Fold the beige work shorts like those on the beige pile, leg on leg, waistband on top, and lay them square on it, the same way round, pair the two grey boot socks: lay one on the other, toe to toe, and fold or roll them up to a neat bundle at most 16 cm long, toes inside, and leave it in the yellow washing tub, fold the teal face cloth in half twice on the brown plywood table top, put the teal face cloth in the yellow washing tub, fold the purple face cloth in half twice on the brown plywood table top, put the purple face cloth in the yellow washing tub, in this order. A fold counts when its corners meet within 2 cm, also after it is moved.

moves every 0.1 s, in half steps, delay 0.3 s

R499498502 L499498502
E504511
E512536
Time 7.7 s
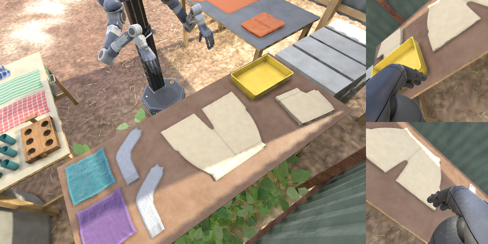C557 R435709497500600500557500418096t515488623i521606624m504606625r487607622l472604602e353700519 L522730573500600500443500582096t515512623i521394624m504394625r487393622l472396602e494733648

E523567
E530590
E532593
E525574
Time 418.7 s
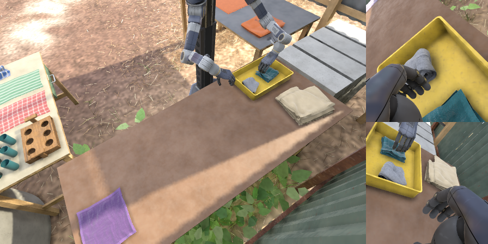C557 R548729469508600502598491516049t514515625i521579626m504579626r487579622l472581609e490716522 L633765534506600504585493553056t515489624i521418625m504418625r487417622l472415610e647723619

L515442506498478502500m500501500r500502500
L521442507498476502500t500495500i500503500m500501500
L523450507498474502500t500499500i500501500l500501500
L528456511498472502500i500501500m500501500e511494515
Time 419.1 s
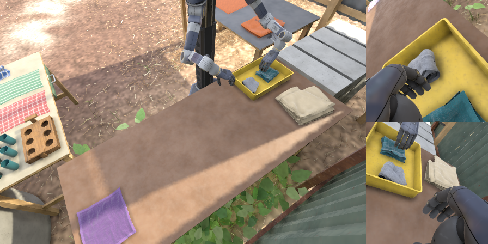C557 R548729469508600502598491516049t514515625i521579626m504579626r487579622l472581609e490716522 L634760534505600504581494558053t515487624i521419625m504419625r487418622l473417610e647722619

L532458512498474502500m500501500
L538462513498474502500i500501500
L542464514498472502500t500499500r500501500l500501500
L546470515497472503500t500499500m500501500
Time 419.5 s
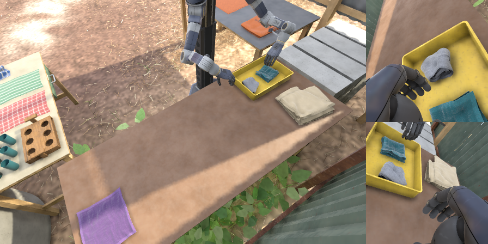C557 R548729469508600502598491516049t514515625i521579626m504579626r487579622l472581609e490716522 L640749536503600503568496573050t515485624i521420625m504420625r487420622l473418610e649721623

L550476514498474502500
L552482514498476502500i500501500
L550486516498476502500
L538492513500482502500
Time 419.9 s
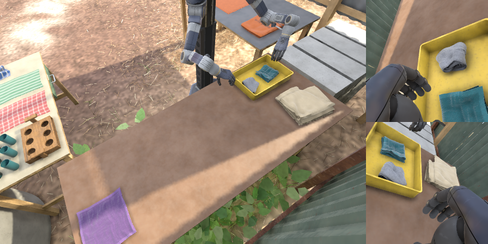C557 R548729469508600502598491516049t514515625i521579626m504579626r487579622l472581609e490716522 L649741538501600501552498586049t515485624i521421625m504420625r487420622l473419610e650721627

L524496510500490500500
L511498505
L502500502500498500500
hold
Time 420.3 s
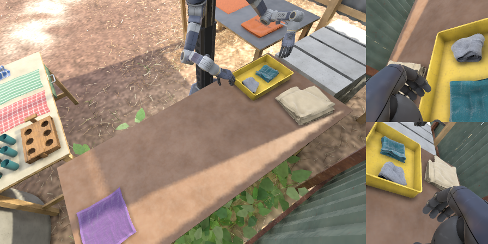C557 R548729470508600502598491516049t514515625i521579626m504579626r487579622l472581609e490716522 L660738541499600500536500593048t515485624i521422625m504421625r487420622l473419610e650720629

hold
hold
hold
hold
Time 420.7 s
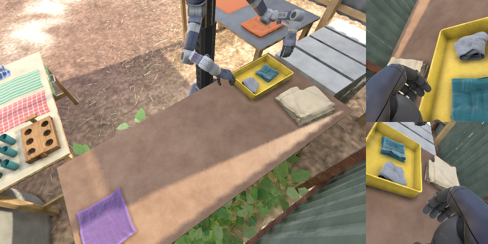C557 R548729469508600502598491516049t514515625i521579626m504579626r487579622l472581609e490716522 L661738541499600500534500594048t515485624i521422625m504421625r487420622l473419610e650721630

L498498502
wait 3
B500499500
L500500502 B500496500
B500491500
B501486500
L494498499 B501482500
B501477499
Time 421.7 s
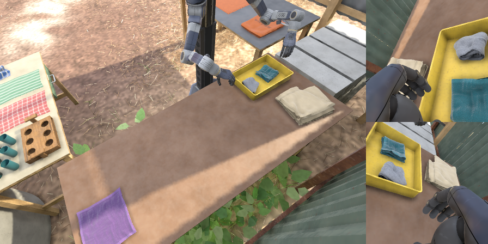C557 R548729469508600501598492516049t514515625i521579626m504579626r487579622l472581609e490716522 L660738541499600500534500594048t515485624i521422625m504421625r487420622l473419610e650721629

B501473499
B502469499
B502465500
B502460500
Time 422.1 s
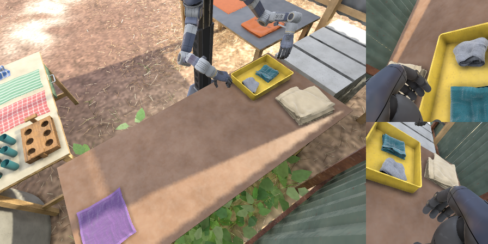C557 R540729464508600501598492516049t514515625i521579626m504579626r487579622l472581609e480716516 L652738535499600500535500594048t515485624i521422625m504421625r487420622l473419610e641721623

B502456499
B503453499
B503450499
B503447499
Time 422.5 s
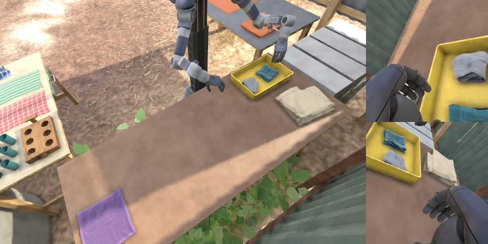C557 R526729455508600501598492516049t514515625i521579626m504579626r487579622l472581609e466716506 L639738526499600500535500594048t515485624i521422625m504421625r487420622l473419610e626721613

B503444499
B503441499
B503438499
B503436499
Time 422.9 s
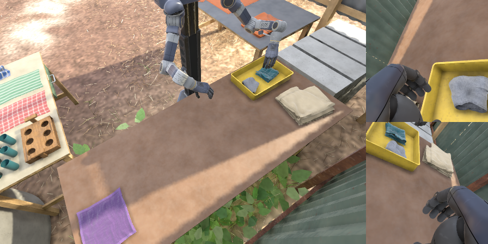C557 R510729444508600501598492516049t514515625i521579626m504579626r487579622l472581609e452716497 L622738515499600500535500594048t515485624i521422625m504421625r487420622l473419610e612721604

B503434499
B503432499
B504431499
B504430499
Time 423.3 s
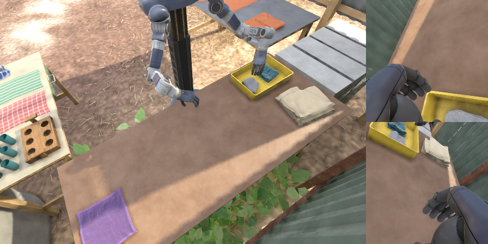C557 R487729429508600501598492515049t514515625i521579626m504579626r487579622l472581609e429716482 L600738500499600500535500594048t515485624i521422625m504421625r487420622l473419610e590721588

B504429499
B503428499
B503428499
B504429499
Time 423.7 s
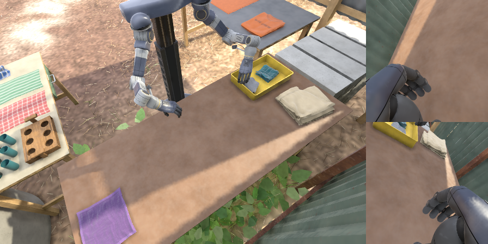C557 R461729413508600501599491515049t514515625i521579626m504579626r487579622l472581609e404716466 L574738483499600500535500594048t515485624i521422625m504421625r487420622l473419610e565721571

B504429499
B504429498
B503430499
B503432499
